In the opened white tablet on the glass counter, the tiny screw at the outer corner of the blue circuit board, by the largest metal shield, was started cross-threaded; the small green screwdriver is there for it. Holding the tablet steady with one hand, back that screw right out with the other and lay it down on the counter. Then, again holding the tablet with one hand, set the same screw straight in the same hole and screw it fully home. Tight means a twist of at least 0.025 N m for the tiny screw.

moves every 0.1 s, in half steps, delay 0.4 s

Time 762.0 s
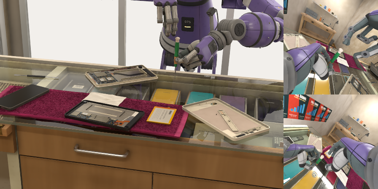C523 R519589579505598484514483402036t515521624i524572625m506572625r490541566e464564666 L526613577411545503503500600000t518463606i519441608m506455563r490457555e629602646

R413508557470500494500 L494510488474522484500
R419504557466500494500 L492504488474522484500
R423510559466500496500 L494504488474524484500
R425512561466500496500 L494508490472524484500
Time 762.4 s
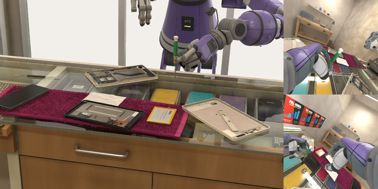C523 R500585587508594466513465407036t515521624i524572625m506572625r490541566e444568681 L526612576413549505510509599000t518463606i519441608m506455563r490457555e629598645

R431514559466500494500 L494506490472522484500
R433518557466500494500 L494510490472522484500
R443516551472498496500 L494506492476520488500
R457514541478498496500 L494506494482516490500
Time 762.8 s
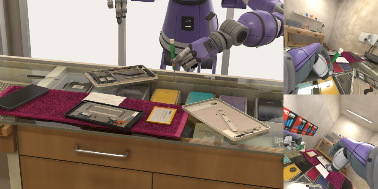C523 R483586599511582444511443419036t515521624i524572625m506572625r490541566e430577704 L524615574420560508528524593000t518462606i519441608m506455563r490457555e625596643

R462512535480500496500 L496506494484514490500
R462514533482500496500 L496506494482514490500
R464512531484500498500 L496506494480514490500
R470510526486500498500 L496506494480516488500
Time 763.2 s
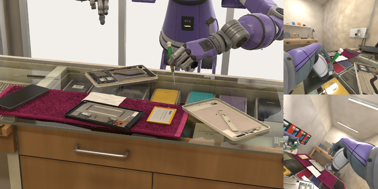C523 R469588610514566426509425434036t515521624i524572625m506572625r490541566e425582727 L523616572428569508545537581000t518462606i519441608m506455563r490457555e620599642

R484506516 L496508492478520486500
L494508492476522486500
L492508492474522484500
L492510492472522484500
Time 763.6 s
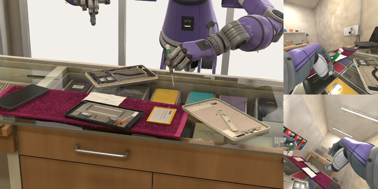C523 R461590617515556418508417445036t515521624i524572625m506572625r490541566e425581738 L523618571434575506556544571000t518462606i519441608m506455563r490457555e615601641

L494510492472522484500
L494512494472524484500
L494510494472524484500
L494512494472522484500
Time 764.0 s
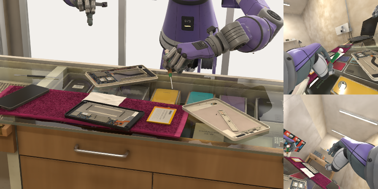C523 R459591619515553416507415448036t515521624i524572625m506572625r490541566e425579741 L522620569443582501570548553000t518462606i519441608m506455563r490457555e609600639

L496512494474522484500
L496512496474522484500
L494512496474522484500
L494514496474522484500
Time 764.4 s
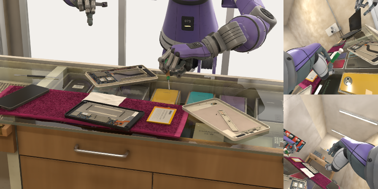C523 R459591619515553416507415448036t515521624i524572625m506572625r490541566e425579741 L521622567452587493582548530000t518462606i519441608m506455563r490457555e602598638

L496512496472524484500
L496512498472524484500
L496514498474522484500
L496516498474522484500
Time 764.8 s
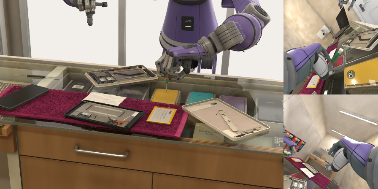C523 R459591619515553416507415448036t515521624i524572625m506572625r490541566e425579741 L520625566460590483590542507000t518462606i519441608m506455563r490457555e596595637

L498514500472522484500
L498516502472522484500
L500514502478520488500
L500510500484516490500
